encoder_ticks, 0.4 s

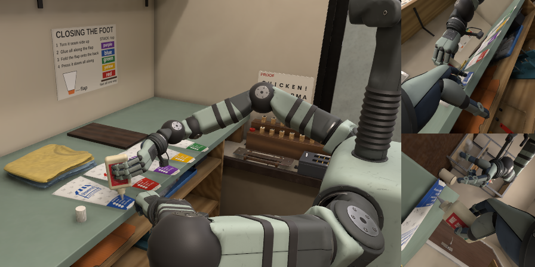R joints 113 10 34 69 -43 -22 -132, 624 84 891, 71 63 -31, -66 75 2, 23, tips 14 18 105, 18 54 106, 3 53 106, -11 52 102. L joints 119 55 46 128 3 31 -74, 519 112 806, 43 -26 -87, -73 46 -50, 60, tips 12 10 103, 13 -89 104, 5 -37 63, -9 -34 55. Torso joints 532. Base. Camera 77 784 1331, 39 -85 -35, -90 -43 4
3336,2163,2429,2828,1555,1799,551,23,14,18,105,18,54,106,3,53,106,-11,52,102,3404,2673,2574,3502,2084,2404,1206,60,12,10,103,13,-89,104,5,-37,63,-9,-34,55,532,0,0,2048

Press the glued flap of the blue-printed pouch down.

3345,2164,2431,2829,1556,1798,558,8,13,33,102,17,45,104,3,49,104,-12,52,102,3404,2673,2574,3503,2085,2404,1207,61,13,10,104,13,-89,104,5,-37,63,-9,-33,56,533,0,0,2048
